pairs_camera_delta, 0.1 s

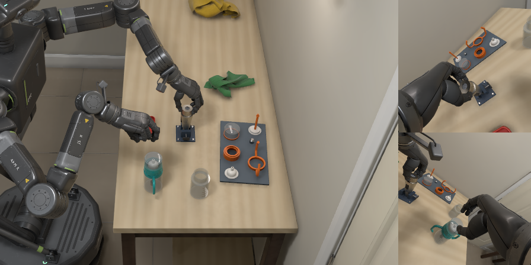R -168 16 1747, 23 67 71, 97 -16 -17, 35, tips 15 22 124, 24 72 126, 6 72 125, -10 40 66, -22 39 60. L -41 -82 1973, -7 68 73, -99 -11 0, 28, tips 16 -24 124, 21 -68 126, 4 -66 125, -13 -61 122, -27 -63 109. Base. Camera 2356, 7 -68 -73

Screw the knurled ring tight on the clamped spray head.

R: position x=+0 y=+0 z=+0 thumb thumb_x=+0 thumb_y=+0 thumb_z=+0 index index_x=+0 index_y=+0 index_z=+0 middle middle_x=+0 middle_y=+1 middle_z=+0 ring ring_x=+0 ring_y=+0 ring_z=-1 little little_x=+0 little_y=+0 little_z=+0 | L: position x=+1 y=-1 z=+1 rotation rx=-2.4 ry=+18.9 rz=+20.1 grip=-15 thumb thumb_x=+0 thumb_y=-22 thumb_z=-6 index index_x=-1 index_y=+15 index_z=-4 middle middle_x=+0 middle_y=+7 middle_z=-2 ring ring_x=+0 ring_y=+0 ring_z=+0 little little_x=+0 little_y=+0 little_z=+0 | base forward=+0 left=+0 turn_left=+0.0
